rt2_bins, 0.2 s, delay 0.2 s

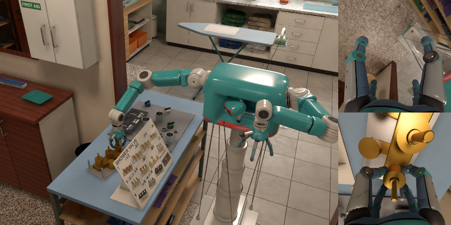R 310 -654 70, 1 0 -100, -63 -77 0, 39, tips 0 -26 123, 26 0 123, 0 26 123, -26 0 123. L 396 140 390, 0 0 -100, 0 -100 0, 126, tips 0 73 123, 73 0 123, 0 -73 123, -73 0 123. Base. Camera 1620 228 1348, -77 -33 -55, -40 91 2

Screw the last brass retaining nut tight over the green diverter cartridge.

0 128 128 128 128 128 128 173 128 119 131 140 128 133 128 140 132 116 128 132 128 128 128 128 128 128 0 128 128 128 128 128 128 128 128 128 128 128 128 128 128 128
